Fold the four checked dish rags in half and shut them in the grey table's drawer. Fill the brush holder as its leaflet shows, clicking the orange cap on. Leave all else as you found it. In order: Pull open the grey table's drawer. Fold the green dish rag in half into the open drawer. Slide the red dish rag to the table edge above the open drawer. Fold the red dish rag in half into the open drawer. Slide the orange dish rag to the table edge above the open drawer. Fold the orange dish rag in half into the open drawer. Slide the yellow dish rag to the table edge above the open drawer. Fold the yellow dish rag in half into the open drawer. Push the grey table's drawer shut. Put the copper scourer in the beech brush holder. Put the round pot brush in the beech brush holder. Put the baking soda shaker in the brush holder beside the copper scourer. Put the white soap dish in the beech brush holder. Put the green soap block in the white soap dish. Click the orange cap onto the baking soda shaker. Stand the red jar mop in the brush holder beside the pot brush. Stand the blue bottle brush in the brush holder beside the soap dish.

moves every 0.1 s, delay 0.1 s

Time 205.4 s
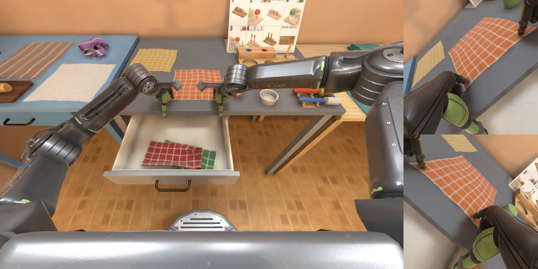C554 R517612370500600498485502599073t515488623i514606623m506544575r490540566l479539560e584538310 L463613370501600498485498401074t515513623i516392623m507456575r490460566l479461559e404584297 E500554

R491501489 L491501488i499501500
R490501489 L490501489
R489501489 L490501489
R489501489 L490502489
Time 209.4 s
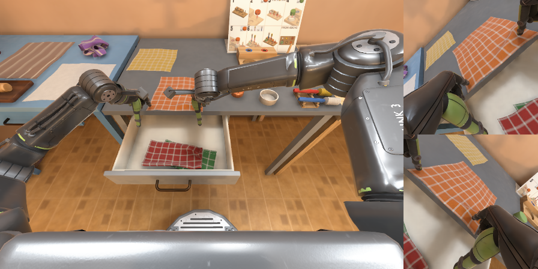C555 R495608355500600497485503599070t515488623i515601625m506544575r490540566l479539560e570536311 L441609353501600497485497401071t515513623i515398625m507456575r490460566l479461559e384580278 E500554

hold
R501499500t500501500i500499500 L501498500t500499500i500501500
R501498502t500512501i500489500 L501498502t500488502i500512501
R500498503499500500500t500516501 L502497504t500488501
R500497505t500515501i500492499 L503497506499500500500t500486501i500508499
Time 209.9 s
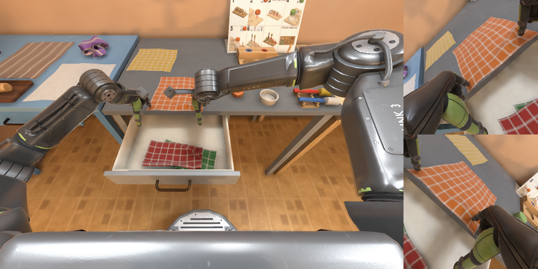C555 R495608355500600497485503599064t515492624i515597626m506544575r490540566l479539560e570536311 L441609354501600497485497401064t515509624i515403626m507456575r490460566l479461559e385580279 E500554

R500497507499500500500t500513500i500490499 L503496508t500489500i500508499
R500497507499500500500t500513500i500488500 L502496509499500501500t500488500i500510500
R499497507499500500500t500505500i500495500m500500499r500500499 L502497509499500501500t500489500i500510500
R499497507499500500500t501515499i501487499m500500497r500500497l500500498 L503497509499500500500t500496500i500504500m499500499
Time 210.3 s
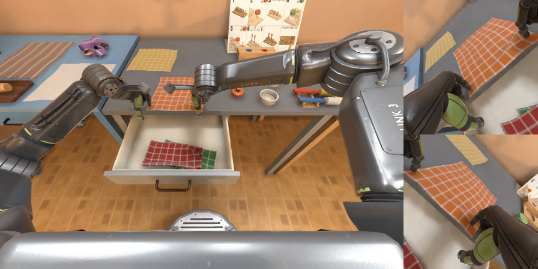C555 R495607358500600496485504599037t515511624i515582625m506544575r490540566l479539560e568536311 L442608357500600495485495401041t515492625i515416626m507456575r490460566l479461559e387580282 E500554

R500497507498500500500t500503500i500497500m499500500r500500499l499500500 L502497509499500500500t501487498i501513498m500500497r500499498l500500498
R501498506t500499500i500498500m500500501r500500501l500500501 L502497507499500500500t500498500i500502500m500501500r500499500l501500500
R501499505499500501500t499496500i499504500 L502498506499500500500t500499500i500502500m500500501r500500501l500500501
R501499504499500501500t500499500 L502498505499500500500i499495501
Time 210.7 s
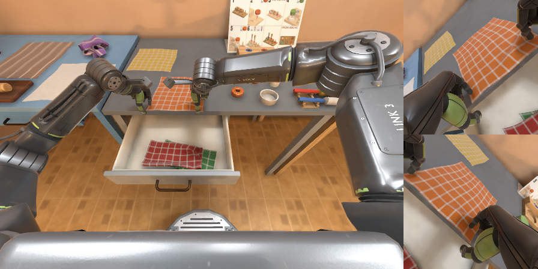C555 R494607361500600493485507599027t515518624i516575625m506544574r490540565l478539559e567536312 L442608361500600493485493401024t515481624i516428625m506456573r490460565l479461558e390580285 E500554

R501498503499500500500 L502498504499500501500t500501500
R500498502498500500500 L501498502499500501500
R500499500 L501499501499500500500
R501501500 L501501500
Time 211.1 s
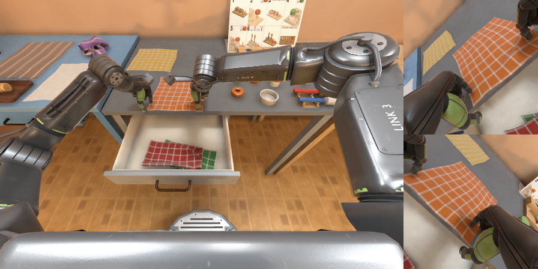C555 R494607363500600491485509598029t515516624i515578625m506544574r490540566l479539560e566537312 L443608363500600491485491402029t515483624i515423626m506456574r490460566l478461560e392579287 E500554

R501503499 L501502500
R501505499 L501504499
R500506499 L501505499
R501505499 L501505499
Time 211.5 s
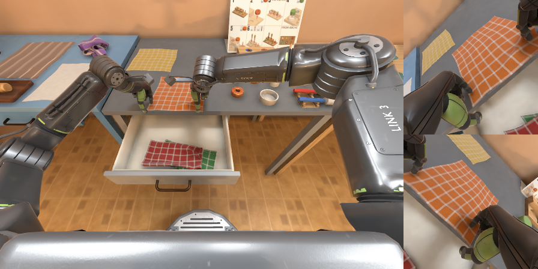C555 R494608363500600490485510598029t515516624i515578625m506544574r490540566l479539560e566538312 L443609363500600491485491402029t515484624i515423626m506456574r490460566l478461560e392580287 E500554

R501504499 L501504499
hold
hold
hold
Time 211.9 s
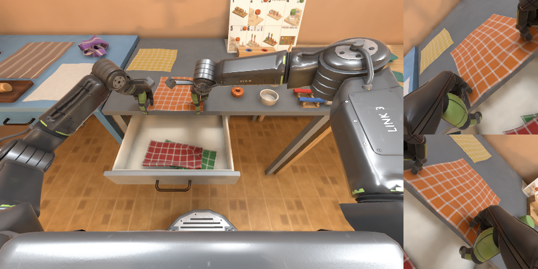C555 R494610363500600490485510598029t515516624i515578625m506544574r490540566l479539560e566539312 L443611363500600490485491402029t515484624i515423626m506456574r490460566l478461560e392581287 E500554

R501500499 L501499499
L501500499
R501500498
R501500498 L501500499
R501501499 L501500499
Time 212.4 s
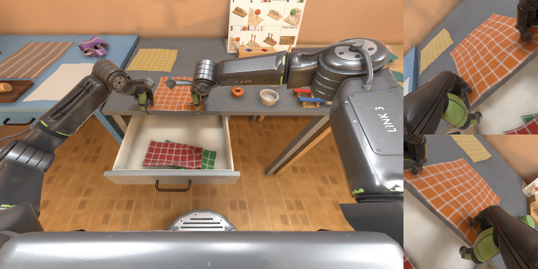C555 R494611363500600490485510598029t515516624i515578625m506544574r490540566l479539560e566539312 L443612363500600491485491402029t515484624i515423626m506456574r490460566l478461560e392581287 E500554

L501501499
R501500499
Ri500500501
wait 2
Li501500499
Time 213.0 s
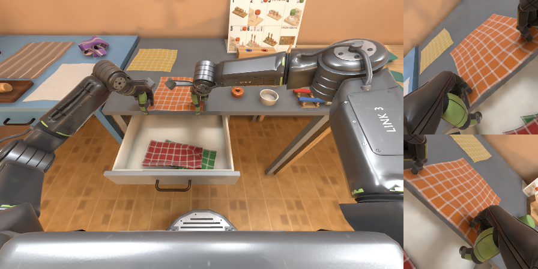C555 R494611363500600491485509598029t515516624i515577626m506544574r490540566l479539560e566539313 L443612364500600491485491402029t515484624i515423625m506456574r490460566l478461560e392581287 E500554

L500500498
R501500497 L501500497
R501500495 L501500495
R502500494 L501500493
R502500493 L501500492i500501501
R501500492i501498499 L501500492i500502501
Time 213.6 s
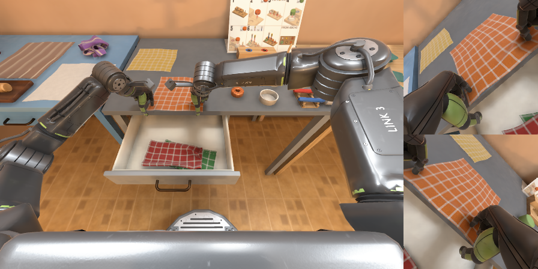C555 R494611362500600491485509598030t515516624i515579626m506544574r490540566l479539560e566539312 L443612362500600491485491402030t515484624i515421625m506456574r490460566l478461560e391581286 E500554

R501500491i501497499 L501500491i500504500
R501500491 L501501491i500506500
R501499492 L501501491
R501499493i500498500 L501500492i501506500
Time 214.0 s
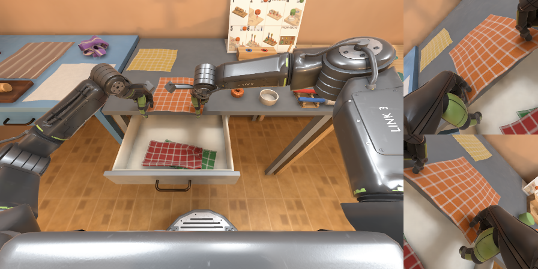C555 R494611359500600491485509598029t515516624i515578625m506544574r490540566l479539560e567538312 L443612359500600491485492402031t515484624i515419625m506456574r490460566l478461560e390581284 E500554

R501500494 L501500493i501507500
R502500495 L501500494
L500500495i501505500
Ri500497500
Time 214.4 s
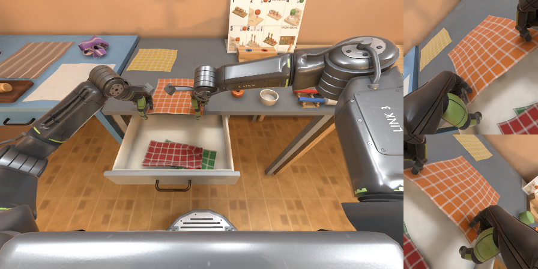C555 R494611357500600491485509598030t515516624i515578625m506544574r490540566l479539560e568538312 L443612357500600491485491402029t515484624i515423626m506456574r490460566l478461560e389582283 E500554

R501500498
Li500503499
hold
R501500498501500500500 L501500499500500501500
R501500498503500500500 L501500498503500501500
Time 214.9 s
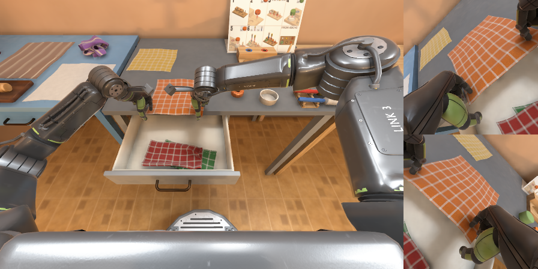C555 R494611357500600491485509598029t515516624i515578625m506544574r490540566l479539560e568538312 L443612356500600491485491402028t515484624i515425625m506456574r490460566l478461560e389582283 E500554

R501500498507500499500i500497501 L501500497507500500500i500501500
R501500497510500499500 L501499497510499500500
R500500496512500500500 L501499497512499500500i500500501
R501500497513500501500i500501500 L501500498514500500500i500498500
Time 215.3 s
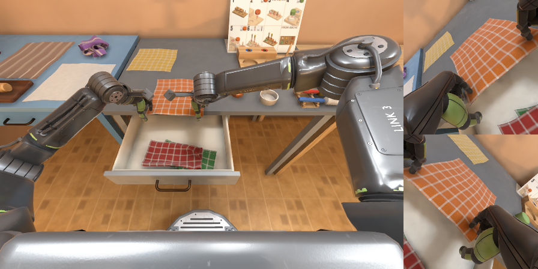C555 R494611356501600500485500599028t515516624i515575626m506544574r490540566l479539560e568538312 L443612356500600500485500401028t515484624i515425625m506456574r490460566l478461560e387583280 E500554

R501500497514500500500i500502499 L501501498515500500500
R501501497515500500500 L501500497515500500500i500498500
R500502497515500500500 L500500497515500500500
R500503498515500500500 L501501498515500500500
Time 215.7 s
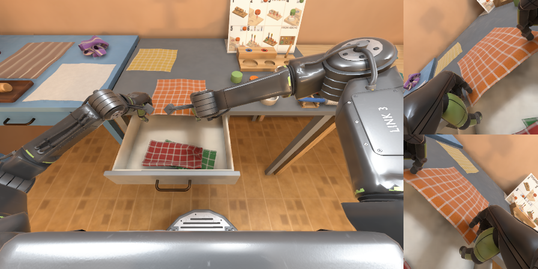C555 R494612356500598521485480597029t515516624i515577625m506544574r490540566l479539560e568539312 L443613356500598521485521403029t515484624i515423625m506456574r490460566l478461560e383585272 E500554

R500503499515500500500 L501502499515499500500
R501503500515500500500 L502503500515499500500
R500505500515500501500e485504502 L502504501515500501500
R499506501515500501500e466485502 L503505502515500501500e503513487
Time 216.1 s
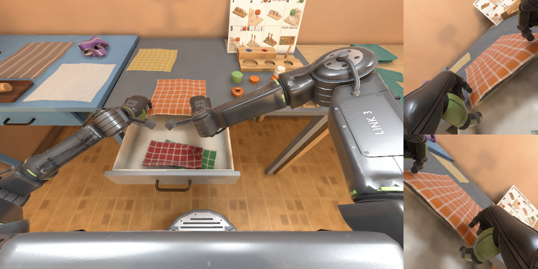C555 R494613357501591542485459590029t515516624i515577625m506544574r490540566l479539560e566544313 L443614357500591542486541410029t515484624i515422625m506456574r490460566l478461560e382589265 E500554

R499505502514500500500e450471499 L503505503514500500500
R500503504513500500500e448474496 L502504503513500500500
R501505503511501500500e456488495 L502505502511500500500
R501503502509501500500e467496495 L503503502509500500500
